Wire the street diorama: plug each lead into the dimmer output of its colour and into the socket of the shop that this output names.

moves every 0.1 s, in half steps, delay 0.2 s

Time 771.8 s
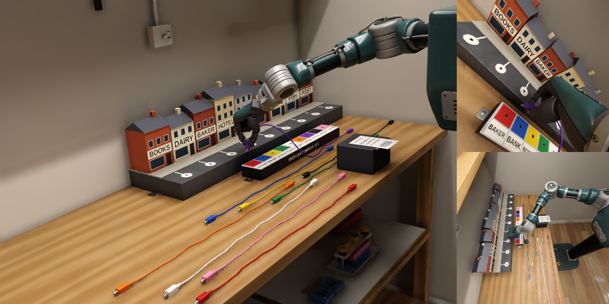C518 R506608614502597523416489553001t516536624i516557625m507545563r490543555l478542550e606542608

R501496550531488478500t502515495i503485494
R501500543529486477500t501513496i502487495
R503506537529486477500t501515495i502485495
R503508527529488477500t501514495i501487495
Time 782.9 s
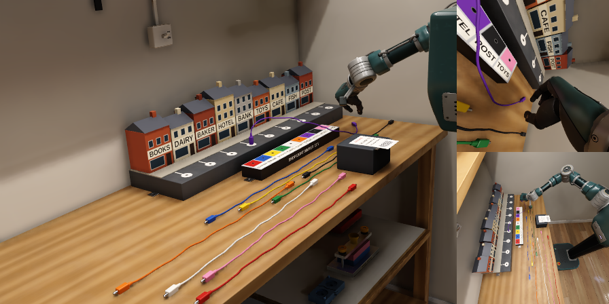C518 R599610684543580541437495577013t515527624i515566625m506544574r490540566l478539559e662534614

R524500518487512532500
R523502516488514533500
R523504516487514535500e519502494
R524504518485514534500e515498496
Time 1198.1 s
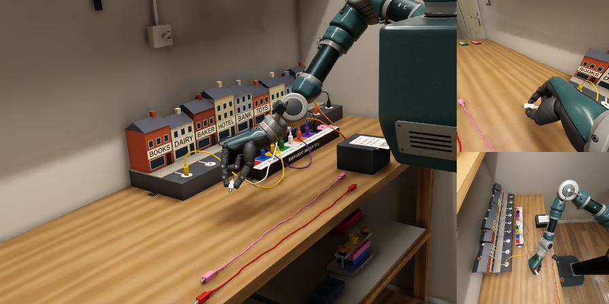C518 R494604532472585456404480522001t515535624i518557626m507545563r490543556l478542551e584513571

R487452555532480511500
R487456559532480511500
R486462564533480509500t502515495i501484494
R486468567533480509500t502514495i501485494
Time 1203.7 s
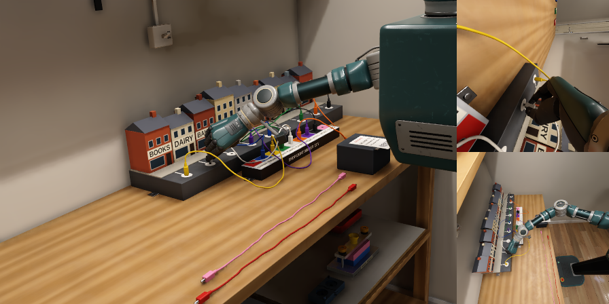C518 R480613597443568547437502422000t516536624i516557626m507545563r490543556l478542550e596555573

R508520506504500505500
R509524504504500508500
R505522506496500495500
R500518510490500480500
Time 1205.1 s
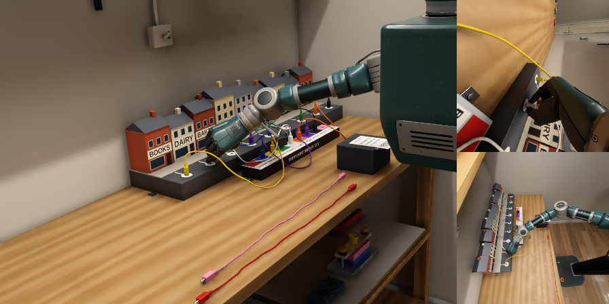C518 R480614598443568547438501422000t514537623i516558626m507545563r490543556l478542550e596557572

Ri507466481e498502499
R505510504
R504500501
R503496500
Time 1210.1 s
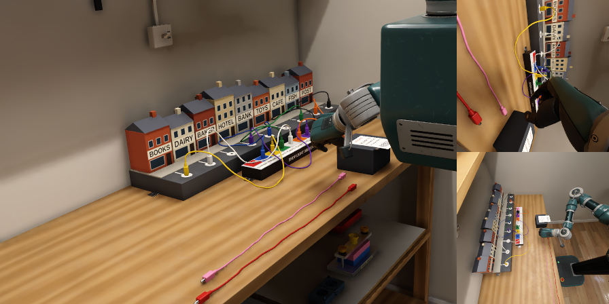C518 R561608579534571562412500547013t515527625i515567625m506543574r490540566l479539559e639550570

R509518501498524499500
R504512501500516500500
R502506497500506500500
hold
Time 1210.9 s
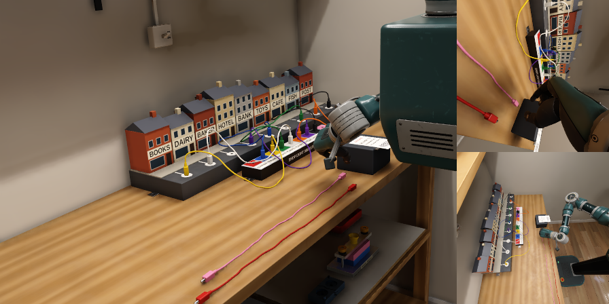C518 R565614579548571552426500568013t515527625i515567625m506543574r490540566l479539559e633557571

R502508501500494500500
R505516504500486500500
R508524506500478500500
R507528507500472503500
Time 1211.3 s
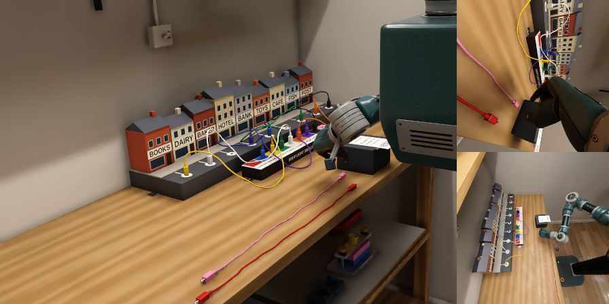C518 R565616579547571553424501566013t515527625i515567625m506543574r490540566l479539559e633557571

R509530509500472503500
R510530507500476500500
R507528507500484500500
R504526508500490500500
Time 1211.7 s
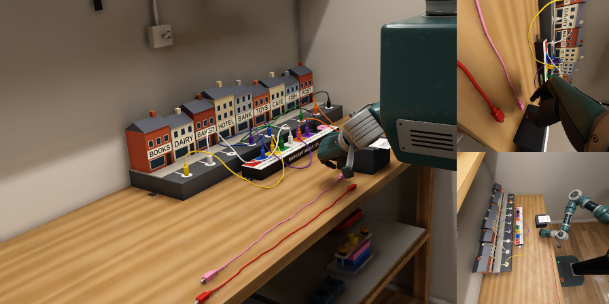C518 R567622582536571561414500551013t515527625i515567625m506543574r490540566l479539559e640554569

R503524510
R504520508
R505512504
R503504500
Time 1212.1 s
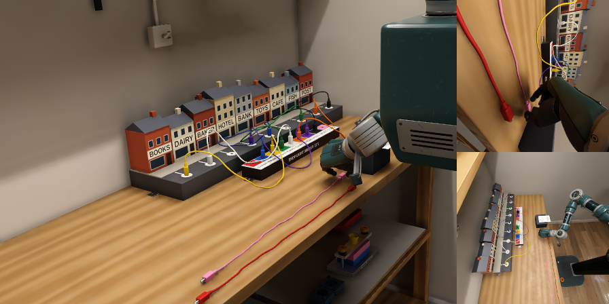C518 R567627584532571563411500545013t515527625i515567625m506543574r490540566l479539559e643553568

R502502497500498500500t501500500
hold
hold
Rt502500500
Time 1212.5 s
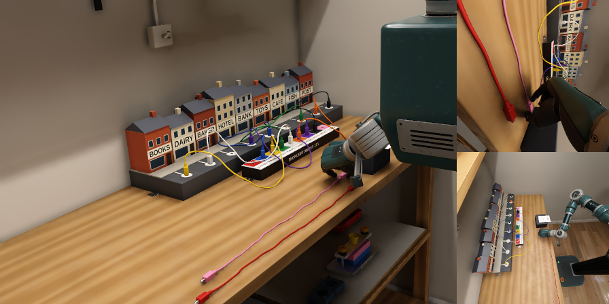C518 R568628584531571564410500544013t514528624i515567625m506543574r490540566l479539559e643553568

Rt502503500i501496500
Rt501505500i501494500
R501502498
R501502498t501505500i501493500
Rt501505500i501492500
Rt500505500i501491499
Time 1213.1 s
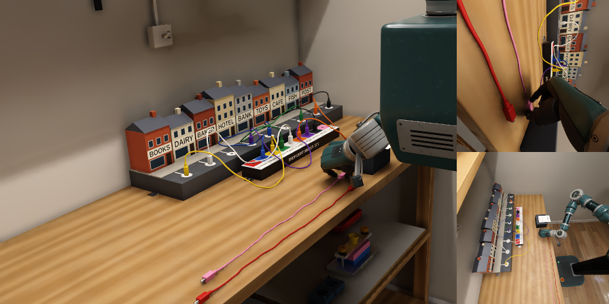C518 R567628585531570564410500544008t514531625i515565626m506543574r490540566l479539559e644553568

Rt500505500i501489499
Rt500505500i501489499
Rt501505498i502490497
Rt502517493i504479491m500500498r500500498l500501498
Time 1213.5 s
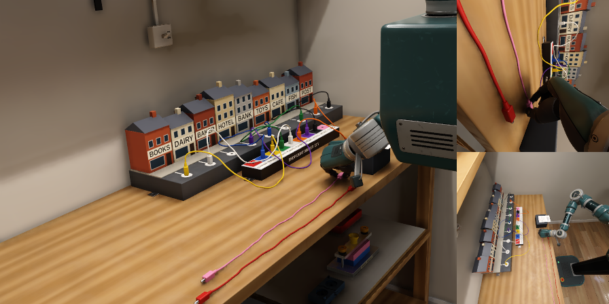C518 R567628585531570564410499544001t515536625i515560627m506543574r490540566l479539559e644553568

Rt505529486i506472485m500500497r500500497l501500497
Rt505533484i506469483m500500497l501501497
Ri507467483m500500497r500500497l501501497
Rt505530486m500500497r500500497
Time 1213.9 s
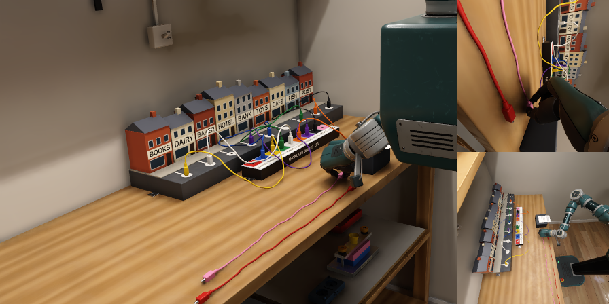C518 R567628585531570564410499544000t515538624i516558626m506544572r490540564l479539557e644553568

Rm500500497l500500498
Rm500500497r500500497l500500498
hold
Rm500500497r500501497l500501498
hold
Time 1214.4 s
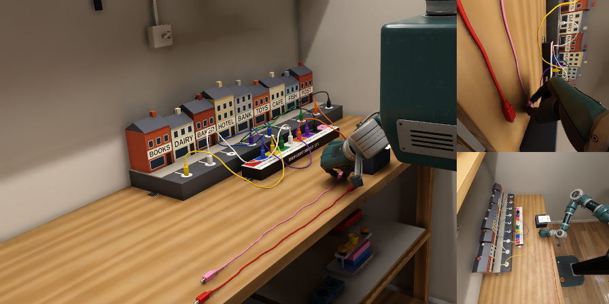C518 R567628585531570564410499544000t514538624i516558626m506544567r490540559l479540554e644553568

Rm500500497l500501498
Rm500501498r499501499l500501499
R502500497
R503478500
R500450503499502502500m500500499r500501499
R497420515498506506500t505527488i506469485
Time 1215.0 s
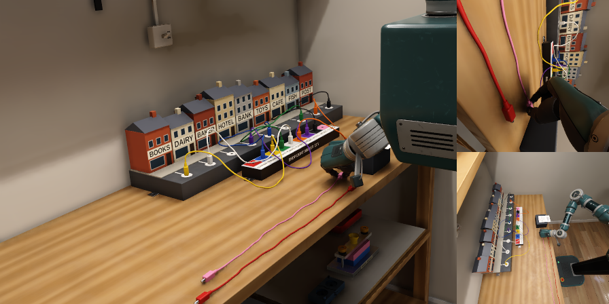C518 R568628585531571564410500544000t514538624i516558626m506545564r490542557l478542551e644553568

R494406525496510512500t504519493i504477491r500501499l500500499
R490412537495516521500t503514496i503482494r500501499
R491428543493520527500
R490442545490522530500t503516495
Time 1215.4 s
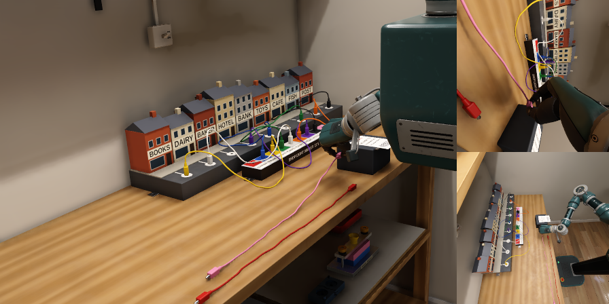C518 R567612589530574560413495549000t515537624i517558627m506545563r490543556l478542551e648547567

R492450546489522532500t504517494i503483494
R490456547492524531500
R491460550492524531500
R490462552492522531500
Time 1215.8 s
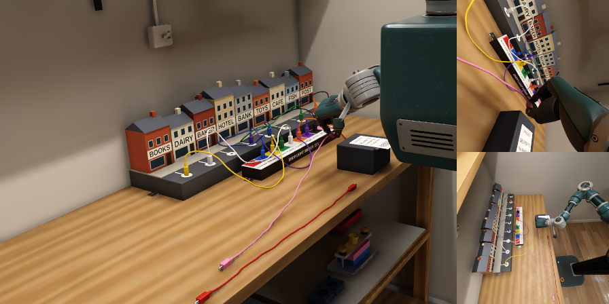C518 R565600598521583551424481563000t515536625i517558627m506545563r490543555l478542550e653541566

R490464555492522531500
R489468556491524533500
R488470558491524533500
R487474559490522530500
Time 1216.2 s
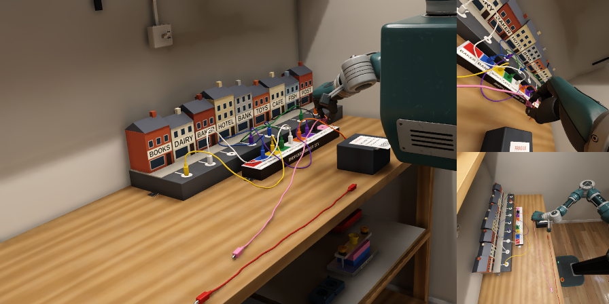C518 R562593610509590543442470575000t515536625i518558627m506545563r490543555l478542550e654538565

R487476562490522530500
R487480562492522531500
R488482561492524531500
R488486561492524531500e479500512
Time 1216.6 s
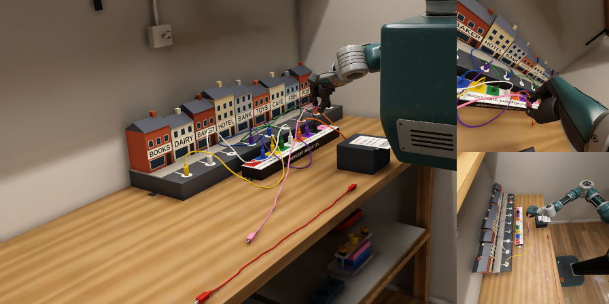C518 R559588623495593536463465586000t515536625i518558627m506545563r490543555l478542550e652539566

R487488562491522533500t505516494e477504511
R487490562492522531500e477508511
R488498558490522530500
R488498558492524531500
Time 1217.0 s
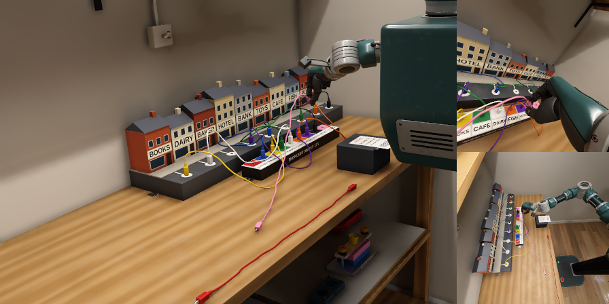C518 R556586636479592532485465592000t516536625i518558627m506545563r490543555l478542550e649540568

R487502555492524531500
R490508552492524531500
R491512550491522533500
R490514547491522533500
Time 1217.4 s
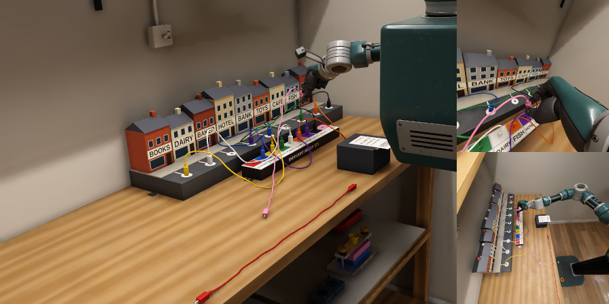C518 R553586648464588531509470595000t517536625i518558627m506545563r490543555l478542550e643542570

R490518545490524530500
R489526542490524530500
R489534542492522531500
R488554541493520527500
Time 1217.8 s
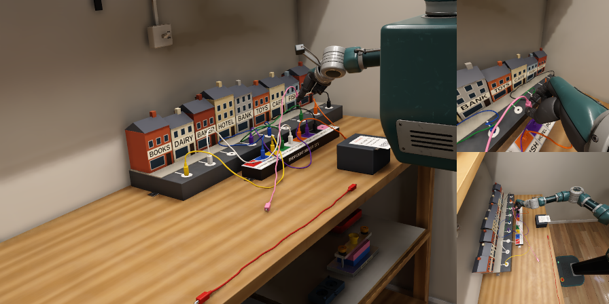C518 R550590659450580532530482594000t517536625i518558627m506545563r490543555l478542550e637547572

R487566538494516523500t504518494i501481493
R488564526496510512500t504521492i502478491
R495548514t505524490i503475489
R499526502t500522492i505476490
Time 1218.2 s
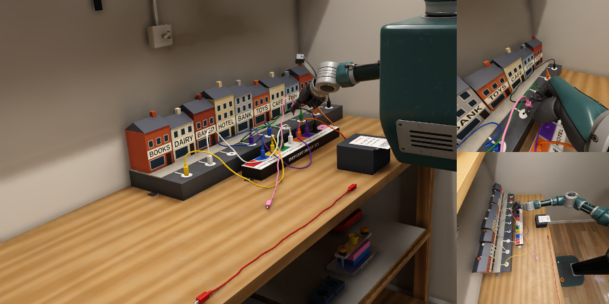C518 R547602668440572535544493590000t517536625i517558627m506545563r490543555l478542550e628554573

Rt499516494i504482493
Ri503482493
hold
R500498497
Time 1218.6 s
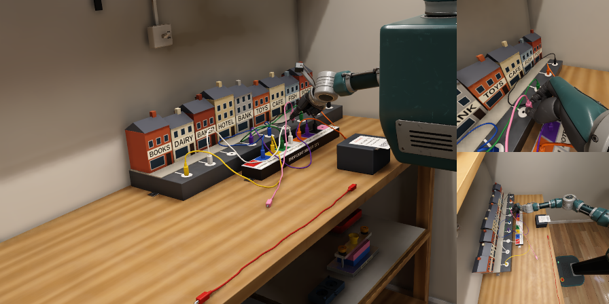C518 R547607669440572535545494589000t516536625i517557627m506545563r490543555l478542550e624557573

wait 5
R500496497
hold
hold
hold
R486504505495500504500e475498504
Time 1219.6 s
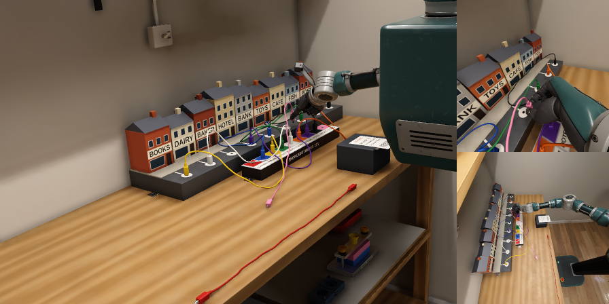C518 R547607669440572535545493589000t514536625i516557626m506545563r490543555l478542550e624557573

R476510512489500505500
R472510514489500505500
R480512510492500504500
R489512505
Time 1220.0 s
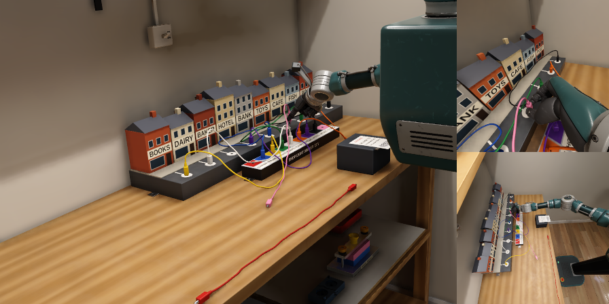C518 R543608671438572532545499589000t514536625i516557626m506545563r490543555l478542550e619557573

R497510500
R499510494
R501510496
hold
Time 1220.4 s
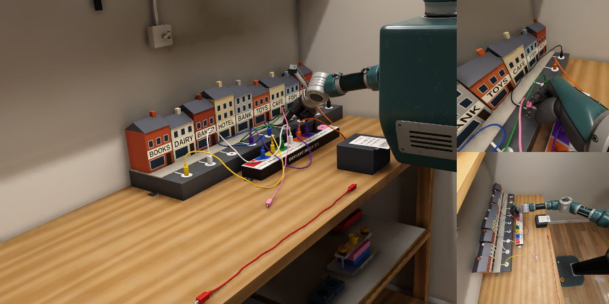C518 R541611673437572530545502589000t514536625i516557626m506545563r490543555l478542550e614558573

Rt502519494i503481493
Rt503522492i504478491
Rt503525491i505475489
Rt503527489i505472487
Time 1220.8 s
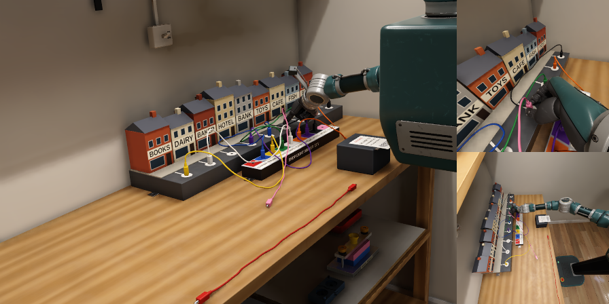C518 R541612672437572530545502589000t514536625i516557626m506545563r490543555l478542550e613559573

R501502496t504530487i506470485
Rt505533485i507467483
Rt504533485
hold
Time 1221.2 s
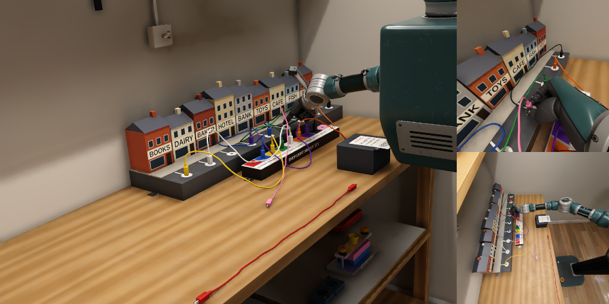C518 R541612672437572530545502589000t514536625i516556626m506545563r490543555l478542550e613559573

R501504496t505536482i508464480
R500510493504502501500t505538481i508462478
R499516492508502503500t506538480
R499520492506500502500i509461477
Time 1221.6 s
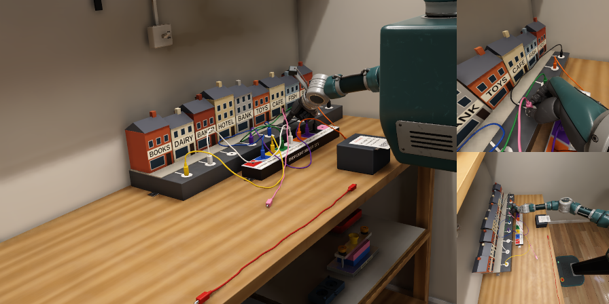C518 R541612672437572530545501589000t514536625i516556626m506545563r490543555l478542550e613559573

R497522493i508461477
R497520493
Rt505538480
hold
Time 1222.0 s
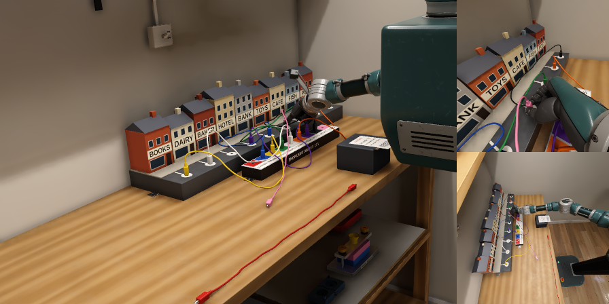C518 R541613672436569534545499589000t515537624i516557626m506545563r490543555l478542550e614561573

hold
R497520493500500497500
R499522492502500497500t505539479i508460476
R499524492
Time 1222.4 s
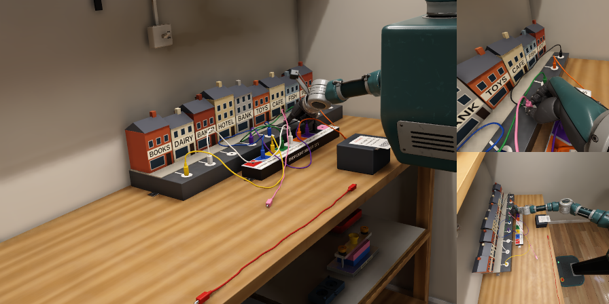C518 R541613672436569534545498589000t515537624i516557626m506545563r490543555l478542550e614561573

hold
hold
R499516494t504536481i507462478
R499508494t503531486i506467483
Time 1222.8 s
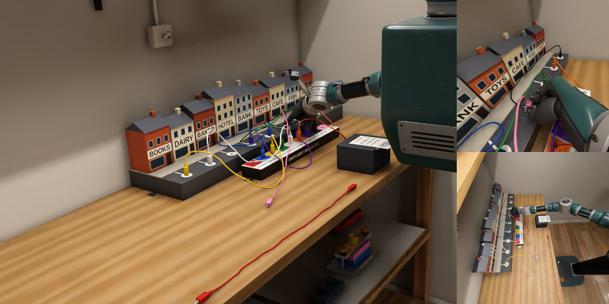C518 R541613672436569535545497589000t515537624i516557627m506545563r490543555l478542550e614562572

R498502496t503527488i505471486
R500496497t502524490i504474488
R498494496494500491500t502522492i504476490
R498494496491500481500t502521493i504477491
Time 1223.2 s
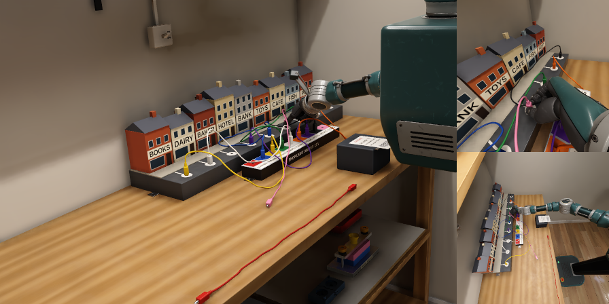C518 R541613672437569535545497589000t515537625i516557626m506545563r490543555l478542550e615561572

R498494496489498477500t502517494i503481493
R498496496490498480500t502512496i502486495
R498498496494500488500t502510497i502488496l501500501
R501498496m500500501r500500501
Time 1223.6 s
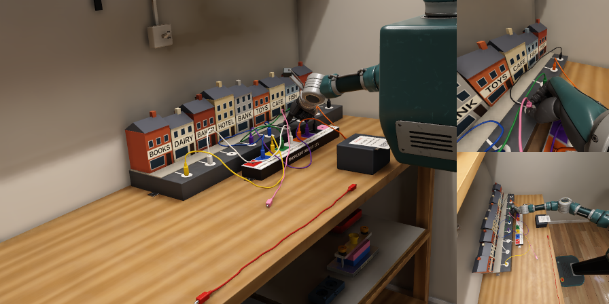C518 R541613672445578529544497590000t514536625i516557627m506545563r490543555l478542550e612559573

Rt502512497i502487496
Rt502514496i503485495
R501500496t502518494i503481493
R501504496t504528489i505471487m500500501l500500501
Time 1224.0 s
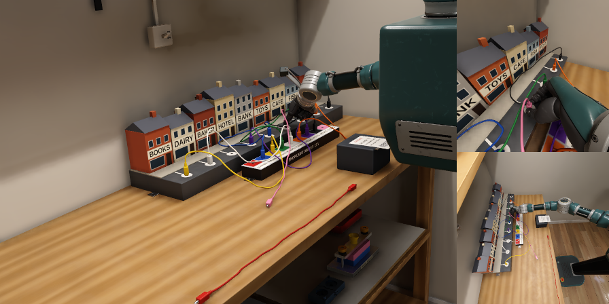C518 R541613672448581528545497589000t514535625i517557627m507545564r490543556l478542551e610558574

R500506497500498500500t504533485i506466483
R500510497497484500500t505537482i508463480m500500499
R501514498497468500500t506540479i508461477l500500499
R503516500498460499500r500500499
R501516498501464498500i508460476e493498500
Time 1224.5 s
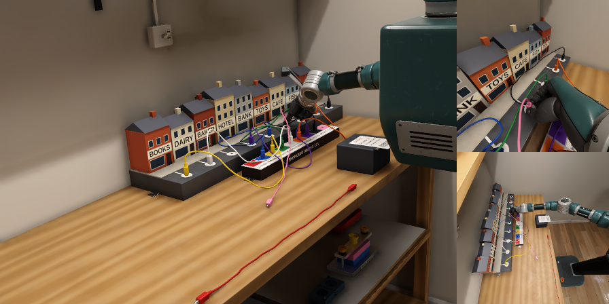C518 R541613672446580524538498592000t514536625i516556627m507545564r490543557l478542552e610558574

R499518494500492497500
R499520492500520497500
R497520488498536499500
R497522488498538499500
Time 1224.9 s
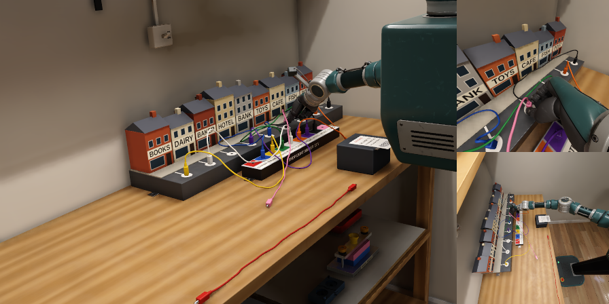C518 R541613672443580517525498597000t515537625i517557627m507545563r490543556l478542551e610557574

R496518492498526499500
hold
R497514493
hold
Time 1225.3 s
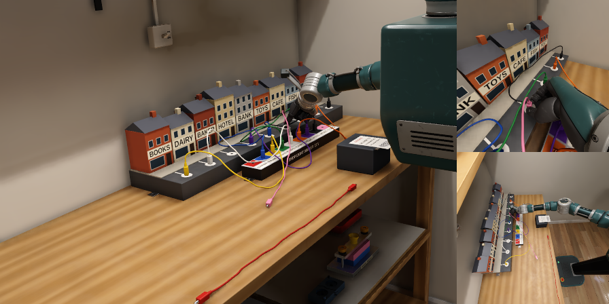C518 R541614672447580528545498589000t514537624i517557627m507545563r490543556l478542551e608558574

hold
R497516493
hold
R499510494
R499504494
R501498496
R501492496
R501492496
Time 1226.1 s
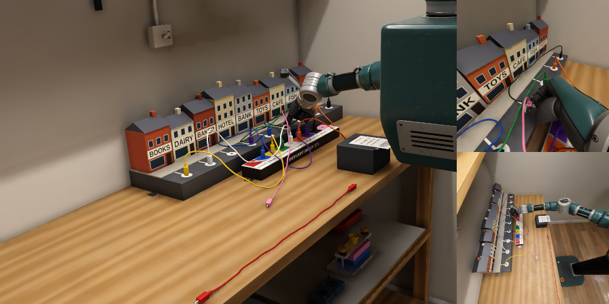C518 R541614672447580528545498589000t514538624i517557627m507545563r490543556l478542551e608558574

R501492496t506535482i507462479
Rt505528488i506469485m500501499r500501499
Rt504521492i504476490l500501499
Rt505525490i505472488
